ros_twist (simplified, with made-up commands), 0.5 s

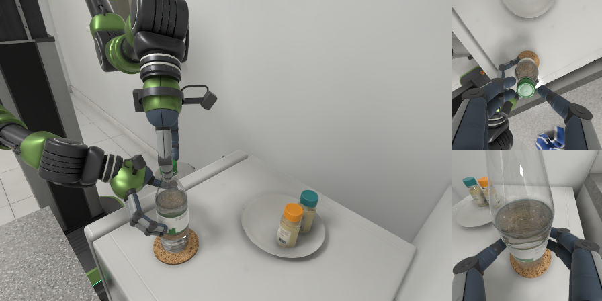R 755 58 84, 82 26 -50, 30 -95 0, 56, tips 0 -37 145, 12 36 147, -12 36 147. L 762 59 225, 0 0 -100, 82 -57 0, 35, tips 0 27 146, 12 -26 147, -12 -26 147. Camera 1099 -139 495, -59 60 -53, 69 72 5

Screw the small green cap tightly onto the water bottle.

right_twist: {linear: {x: 0.000, y: 0.000, z: 0.000}, angular: {x: 0.00, y: 0.00, z: 0.00}}
right_gripper: {position: 0.041}
right_thumb: {thumb_x: 0.000, thumb_y: 0.000, thumb_z: 0.000}
right_index: {index_x: 0.000, index_y: 0.000, index_z: 0.000}
right_middle: {middle_x: 0.000, middle_y: 0.000, middle_z: 0.000}
left_twist: {linear: {x: 0.000, y: 0.000, z: 0.002}, angular: {x: 0.00, y: 0.00, z: 0.00}}
left_gripper: {position: 0.035}
left_thumb: {thumb_x: 0.000, thumb_y: 0.000, thumb_z: 0.000}
left_index: {index_x: 0.000, index_y: 0.000, index_z: 0.000}
left_middle: {middle_x: 0.000, middle_y: 0.000, middle_z: 0.000}
